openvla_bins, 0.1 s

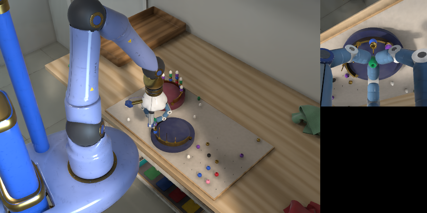R -19 57 1459, 1 73 69, 23 -67 71, 8, tips 0 -13 132, 10 6 131, -10 6 132. Base. Camera 1141, -1 -73 -68

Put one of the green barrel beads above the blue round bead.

129 130 130 128 128 128 0 128 128 128 128 128 128 128 128 128 128 128 128
